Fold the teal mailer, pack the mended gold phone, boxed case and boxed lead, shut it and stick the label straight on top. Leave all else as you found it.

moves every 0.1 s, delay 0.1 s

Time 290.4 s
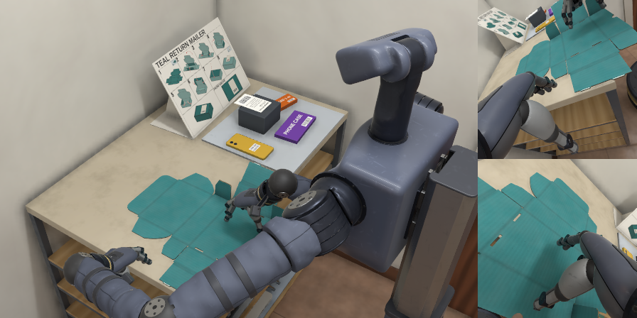C539 R507775513502600499417502556096t519488623i524606624m506607625r490539569l479539561e595765516 L436775466516598509462515409096t515512623i521394624m504394626r487393622l472396602e468707389

Rt497500500l500500499 Lt533476502i501488494m500491498r500497499
Lt556446489i503477488m500481495r499488496l498496497
Lt552420469i505466476m500468488r497476488l494493495
Lt515413454i505471477m500464480r496473484l491487489
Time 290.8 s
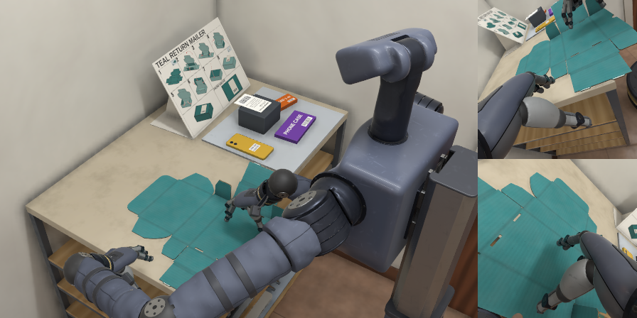C539 R507775513502600499417502556096t515488623i524606624m506607625r490540566l479539560e595765516 L436775466516598509462515409074t573462613i524374614m504373620r486380617l470394601e468707389

Lt486436462i503483484m500479487r497481487l490485486
Lm500490491r498490492l494489489
Lt490489492i500498497m501495494r499492491
Lt493495497i500498497r499494493l498496495
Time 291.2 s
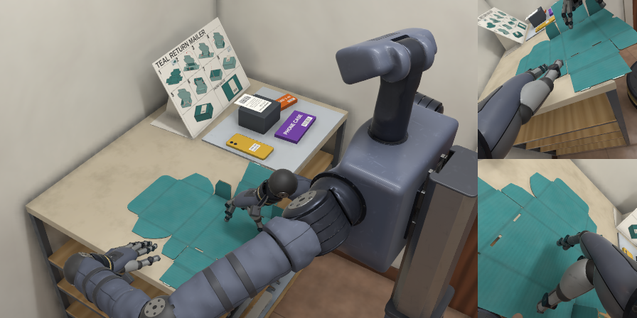C539 R507775513502600499417502556096t515488623i524606624m506607625r490540566l479539560e595765516 L436775466516598509462515409030t560399576i526359600m504350605r483359602l462382591e468707389

R501508500501500502500 L500508500m500497497l498495494
R501523500502500504500 L501522501
R502528499505500507500 L502532503t498499500
R503520499508500512500 L502534503
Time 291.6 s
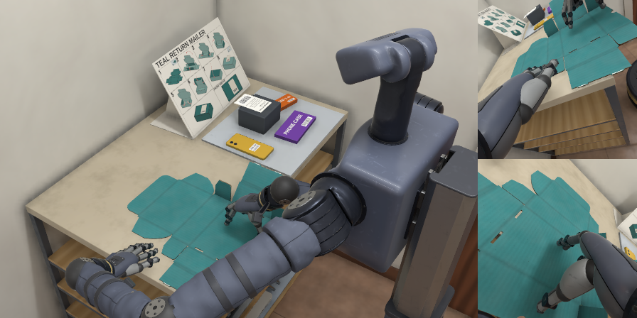C539 R507782513496600503418495556096t515488623i524606624m506607625r490540566l479539560e602766516 L436784467517598509462515409028t556396574i526359600m504347602r482355597l460379588e468711391

R504512498510500515500 L504529505l500498497
R504510498511500516500 L506519508
R503508498509499513500 L510510515
L516504523
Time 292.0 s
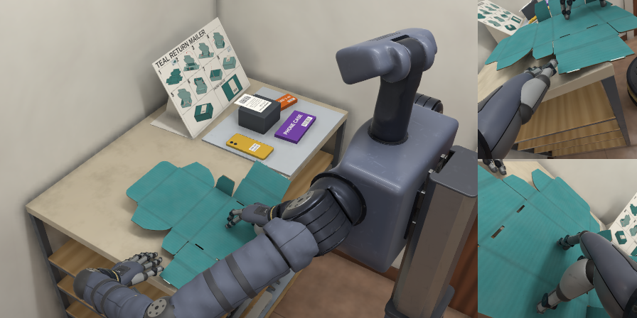C539 R508786512475595517421470553096t515488623i524606624m506607625r490540566l479539560e614765518 L439793470517598509462515409028t555396574i526359600m504347602r482355597l461379588e469716395

R499504501497500496500 L515501522
R496503503490501486500m501498501e478501500 L508499512
R495503504486501479500 L501498503
R495505504484500476500 L499499501m501500500
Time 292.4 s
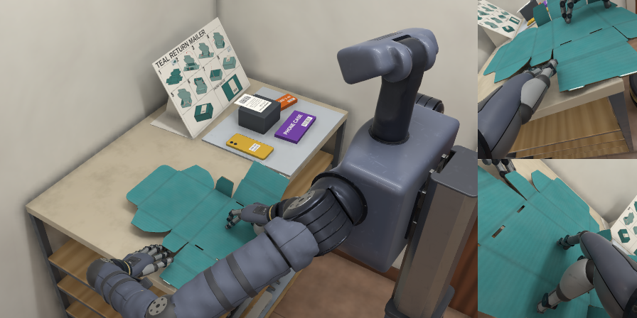C539 R507786513485598510419482556096t514487623i524606624m506607624r490540566l479539560e610766518 L443792476516598509462515409028t555396574i526359600m504347602r482355597l461379588e468717397

R496507503487499480500 L507495502501498498500m501500500
R499510501492499488500m501498502 L520488504502493496500
Rm502499503 L526484509501492496500e503487481
L524484519e499490493
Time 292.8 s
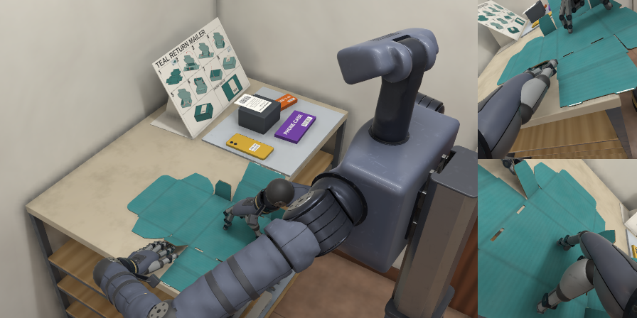C539 R506784513502600498418503557096t515488623i524606624m505605623r490540566l479539560e598765516 L449789477519598512468517407027t555396574i526359600m504348603r482355597l461379588e469715393

Rm502500504 L519490527e496498505
L518501530m502498499e496506513
L516513528m502498498e498512516
R502514500m502500503 L513524523m501498498e500516517
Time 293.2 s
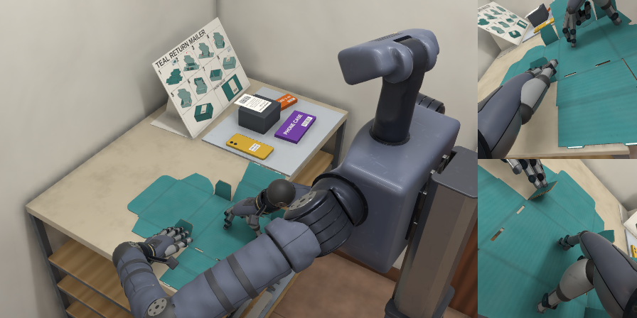C539 R506783513502600499418502557096t515488623i524606624m506606625r490540566l479539560e598765516 L458786488519597512470518406028t555396574i526359600m505347603r482355597l461379588e468714393

L508526515m501499498e502515514
Rm503500503 L503518507
L499509503m500497497
Rm503501502 L500505501m499498497
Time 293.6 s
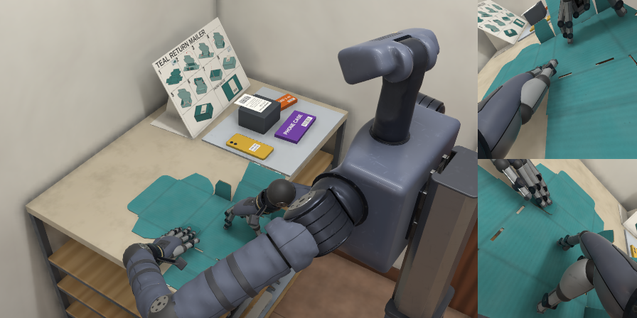C539 R506783513501600499418502557096t515488623i524606624m506606626r490540566l479539560e599765516 L461794493520597514470519406029t555396574i526359600m506345601r482355597l461379588e469720399

L494494495m499499498r500501502
L483477484499501500500m499499498
R502514499497499496500 L468472476500503502500m499502501r500500501
R503511498501499501500 L453484474502506505500m499502503
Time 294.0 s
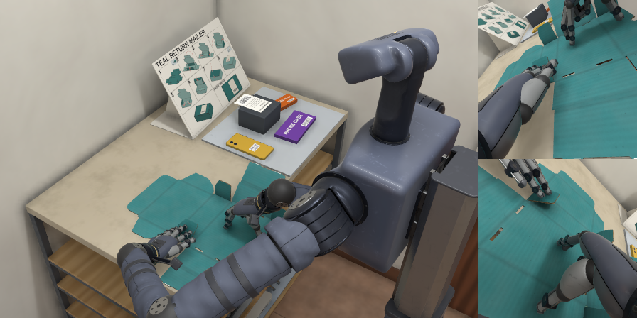C539 R506784513500600500418500557096t515488623i524606624m507606626r490540566l479539560e600765516 L455786487518597513468519407029t555396574i526359600m505344599r482355598l461379588e469715395

R503510498505499506500m502501501 L455501479502506505500
R502509499507499510500 L473516488501504503500m500501502r500499498e498505510
R503507498508499513500 L491522497
R504507498509499514500m501500500 L501518505
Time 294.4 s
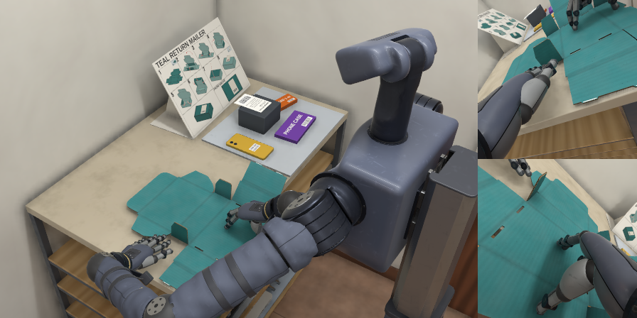C539 R507785513483598512419480555096t515486622i524606624m508607627r490540566l479539560e609766517 L442791481515598515462519410028t555396574i526359600m504346602r482356599l461379588e468717398

R503506498507499511500t501502501m500499499 L509512514r500499498
L518506526
R499504502497500496500t500502501m500497499 L518502526
R497503504490501486500m499497500e477502500 L510500515
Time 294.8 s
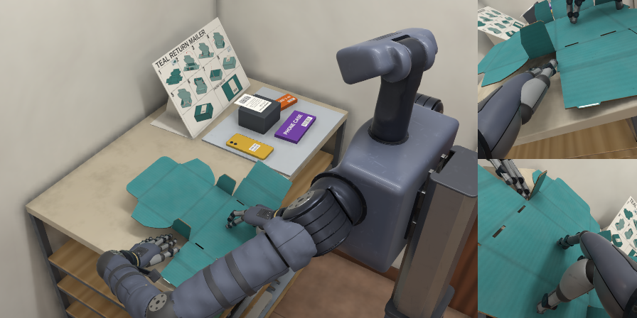C539 R507786512475596517421470553096t515487623i524606624m508608625r490540566l479539560e614765518 L448794489514598514462519410028t555396574i526359600m504346602r483358601l461379588e468720402

R495503504485501479500e465501499
R495505504484500476500m498496501e458498507
R497508503486499479500t501502501e465496512 L499499505504501496500
R500509502m500494503e481498508 L500500513510502490500i503494493m502498497r500497497
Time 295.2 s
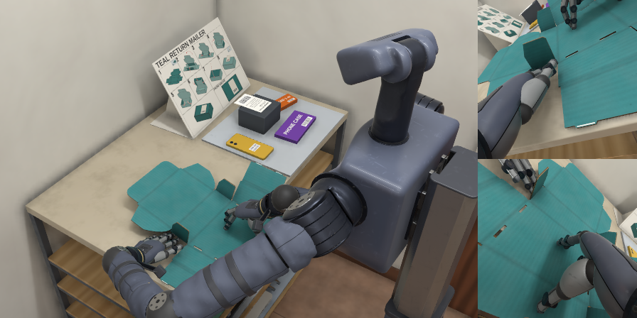C539 R506784513501600499418501557096t515489623i524606624m505609623r490540566l479539560e599765520 L448795490516598515462520410024t555396574i524363604m503350606r483358601l461379588e468721403

Rt501500500e494500502 L503497513513505489500i503493491
Rt500499499 L510489505511510492500i504491489m503495495r500497496
Rt500498499m502493504 L518485497508511495500i506490487m503493492r500498497
Rm503493505 L524488492i506490486m505493492r500499499e502495485
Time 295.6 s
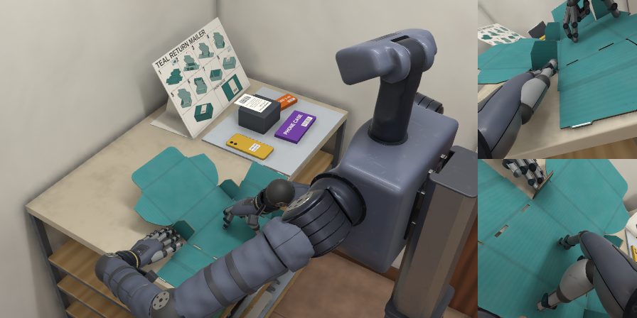C539 R506784514502600499418502557096t516489623i524606624m504608623r490540566l479539560e598765521 L451793492527593524459534416024t555396574i525361602m499353609r483355598l461379588e469725407

L521495492i502495492m506490489r500501500
Li500498496m509491491
Rm504492504 L498502506500502501500m510493492
R502514499495499493500 L483506515499500501500i499500499m512493492
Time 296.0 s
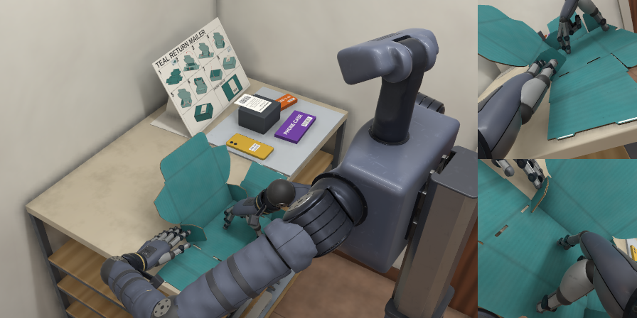C539 R506784513501600499418501557096t515488623i524606624m505609625r490540566l479539560e598765521 L456791489529592526458537417030t555396574i529354593m496348603r482356597l461379588e470724401

Rm504491503 L474509510498496502500i498500500m511494493
L474510495497493503500i498501501m511495493
Rm504490503 L488504475500493505500i498502503m509498496
L510493461506495507500i499502504m505500499e512484444
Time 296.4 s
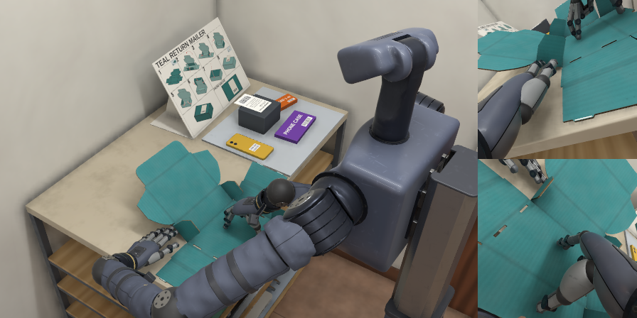C539 R506784514501600499418501557096t515488623i524606624m506607625r490540566l479539560e598765521 L447794488523594525464532413032t555396574i527355594m511344598r482356597l461379588e470725403

R503514497 L532485454510495508500i500501503m497501501e520474428
L549484453509492505500i500501502m493502502e526464427
L547487462506491501500m493501501
Rm503489503 L531493477503494499500m496501500
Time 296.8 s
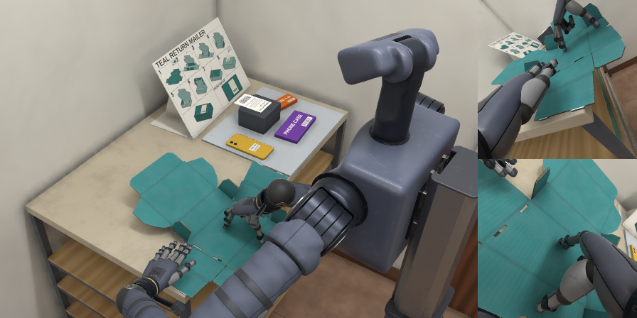C539 R506784514501600499418502557096t515488623i524606624m506609625r490540566l479539560e598765521 L464788469512592538470540413028t555396574i526357597m506349605r482356597l461379588e480711374

L518497488501496499500m498501500
Rm503487503 L514499491501497499500m499501500
L514498490501498499500m500496495
L514498490501498499500l500501500
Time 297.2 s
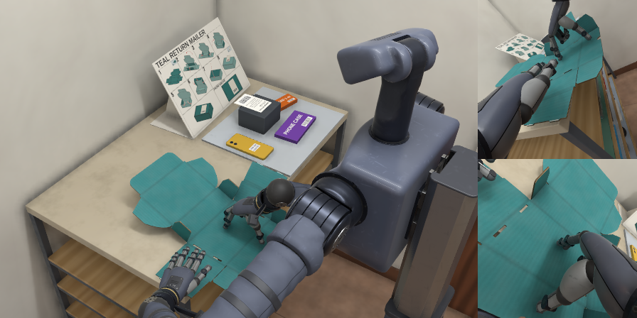C539 R506784514501600499418502557096t515488623i524606624m506608625r490540566l479539560e598765521 L471786465511591540475541413026t555396574i526357597m504353609r482356597l461379587e482706369

Rm503488503 L514498490501497499500
L514498491502497499500
Rm503487503 L514498491502497499500l499496495
L512498491501497499500
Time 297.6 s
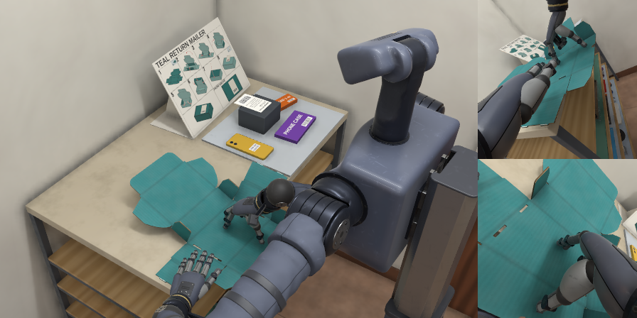C539 R506784514501600499418502557096t515488623i524606624m506607625r490540566l479539560e598765521 L478785460509590543480544413027t555396574i526357597m504350606r482356597l461381590e487701364

Ll499496495
hold
Rm503486503
hold
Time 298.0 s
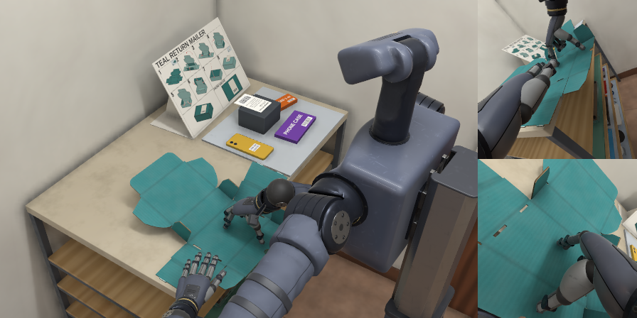C539 R506784514501600499418502557096t515488623i524606624m506607625r490540566l479539560e598765521 L480784459509590543481544412027t555396574i526357597m504350606r482356597l461380588e489701362

Rm503486504
hold
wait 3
Rm503485503
hold
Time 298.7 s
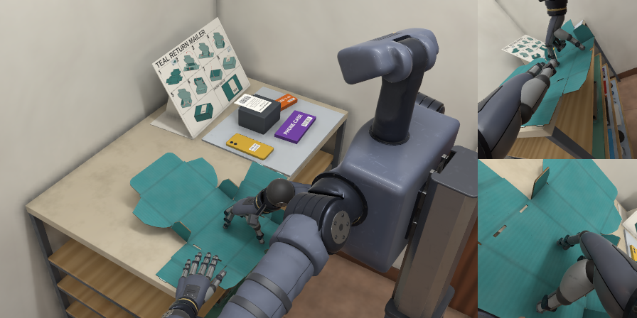C539 R506784514501600499418502557096t515488623i524606624m506607625r490540566l479539560e598765521 L480784459509590543481544412027t555396574i526357597m504350606r482356597l461380588e489701362

hold
hold
hold
Rm503485503
hold
hold
hold
hold
Rm503484503
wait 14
Rm503484503
hold
hold
hold
hold
hold
hold
hold
hold
hold
hold
hold
hold
Rm503483503
hold
hold
hold
hold
hold
Rm502483503
hold
hold
hold
hold
hold
hold
hold
hold
hold
hold
hold
hold
Rm502484504
hold
hold
hold
Rm502483503
hold
hold
hold
hold
hold
hold
Rm503483502
hold
hold
hold
Rm502484503
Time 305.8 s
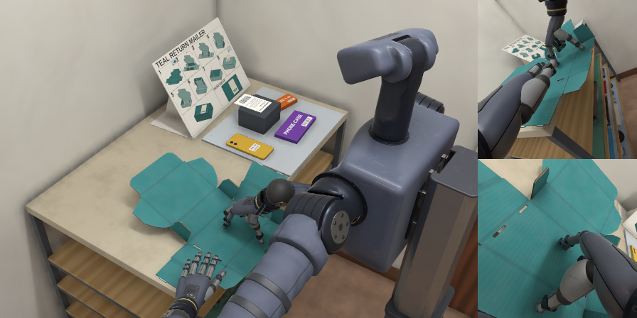C539 R506783514501600499418502557096t515488623i524606624m506607625r490540566l479539560e597765521 L480784459509590543481544412027t555396574i526357597m504350606r482356597l461380588e489701362

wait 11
Rm502484504
hold
hold
hold
hold
hold
hold
hold
Rm503483503
hold
hold
hold
hold
hold
Rm502484502
hold
hold
hold
hold
hold
Rm503483503
hold
Rm503484504
hold
hold
hold
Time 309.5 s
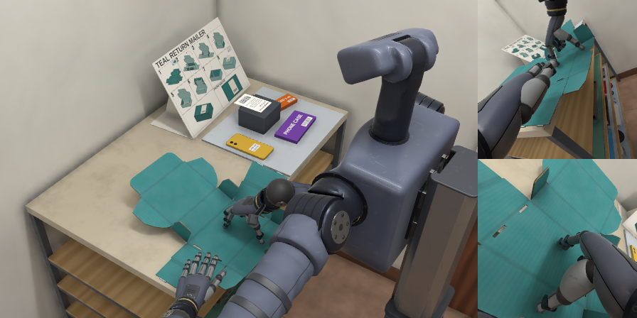C539 R506783514501600499418502557096t515488623i524606624m507607625r490540566l479539560e597765521 L480784459509590543481544412027t555396574i526357597m504350606r482356597l461380588e489701362

Rm502483503
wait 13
Le503502498
Le508507496
Le513513494
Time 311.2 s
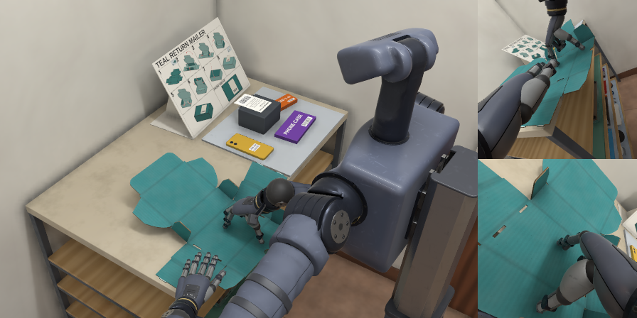C539 R506783514501600499418502557096t515488623i524606624m506606625r490540566l479539560e597765521 L480784459509590543481544412027t555396574i526357597m504350606r482356597l461380588e489701362

Le517516493
Le519519494
Le521521495
Le524524496
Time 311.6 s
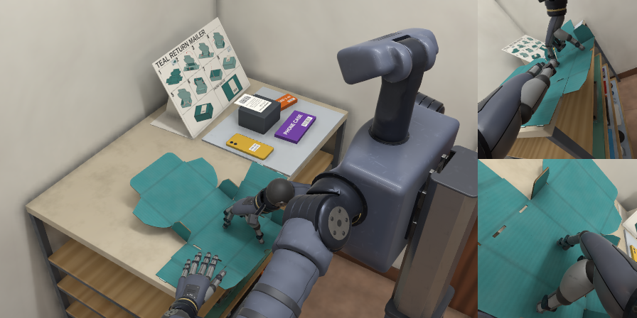C539 R506784514501600499418502557096t515488623i524606624m506606625r490540566l479539560e597765521 L480784459509590543481544412028t555396574i526357597m504350606r482356597l461380588e496708360

Le526526498
Le528529500
Le530531503
Rm502483504 Le531533507
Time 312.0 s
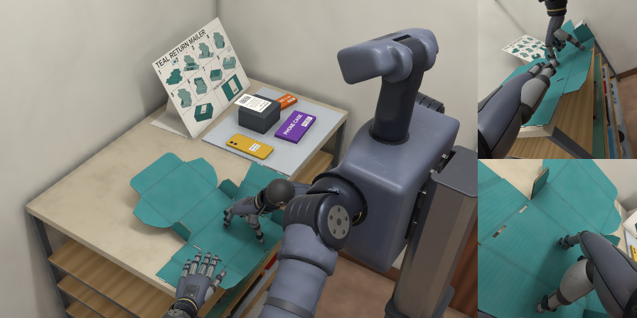C539 R506784514501600499418502557096t515488623i524606624m506606625r490540566l479539560e597765521 L480784459509590543481544412028t555396574i526357597m504350606r482356597l461380588e507719359

L499500501e532535512
Le533537516
Le533537522
Le531536527
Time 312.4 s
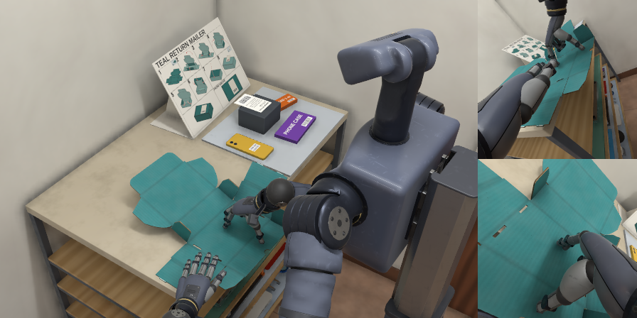C539 R506783514501600499418501557096t515488623i524606624m506607626r490540566l479539560e597765521 L480784459509590543481544412028t555396574i526357597m504350606r482356597l461380588e525738366

Rm502483503 Le529535532
Le527534537
Le524531541
Le521528545
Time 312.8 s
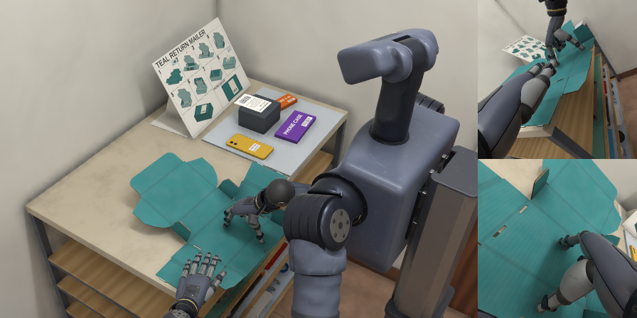C539 R506783514501600499418501557096t515488623i524606624m506607626r490540566l479539560e597765521 L480784459509590544481544412028t555396574i526357597m504350606r482356597l461380588e537753382

Rm503483502 Le517525548
Le512519541
hold
hold
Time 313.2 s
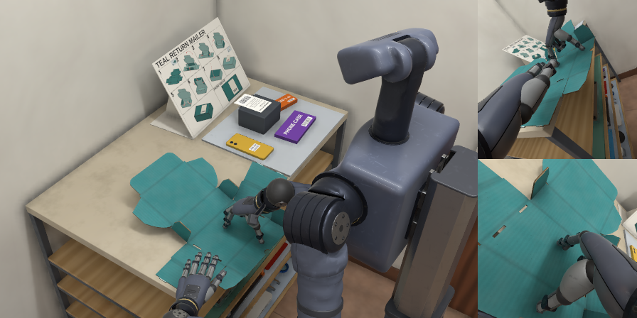C539 R506784514501600499418501557096t515488623i524606624m507606625r490540566l479539560e597765521 L480784459509590544481545412028t555396574i526357597m504350606r482356597l461380588e542760396

Rm502484503
hold
hold
hold
L508516476501495500500e521490481
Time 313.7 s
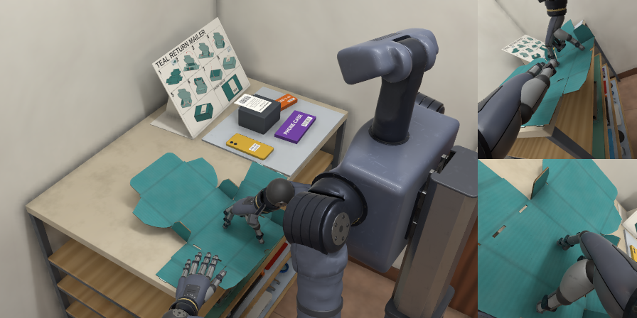C539 R506784514501600499418502557096t515488623i524606624m507606625r490540566l479539560e597765521 L480784459509590543481544412028t555396574i526357597m504350606r482356597l461380588e542760397

Rm502484503 L517531454502490500500e538481466
L516540456503491500500e532483473
L509544474504495499500e514492491
L503547491504498499500e498497496
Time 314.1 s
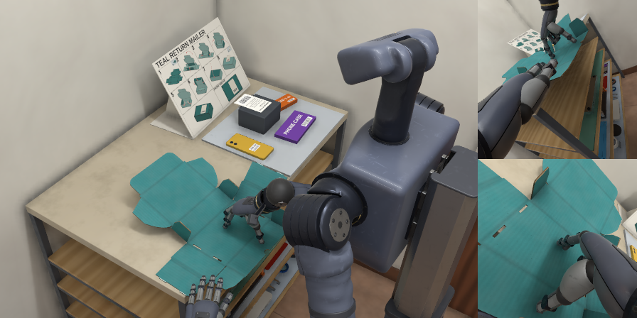C539 R506784514501600499418502557096t515488623i524606624m506607625r490540566l479539560e597765521 L485795445505588546490547412028t555396574i526357597m504350606r482356597l461380588e552755388

Rm502483503 L500546502504500499500e488503502
L493529525502505500500
L487507545500510500500
L486482536497510500500
